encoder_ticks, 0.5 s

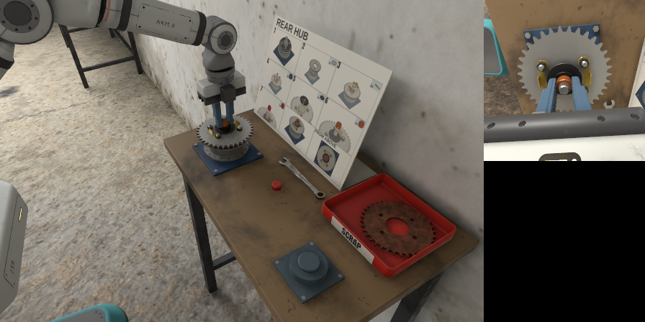R joints -11 45 71 0 64 -87, 705 130 107, -1 0 -100, 99 14 0, 21. Torso joints 483. Base. Camera 498 -594 605, 25 72 -65, 93 -36 -4
1919,2560,2855,2050,2779,1062,21,483,0,0,2048

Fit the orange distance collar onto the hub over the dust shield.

1919,2560,2856,2050,2779,1062,32,483,0,0,2048
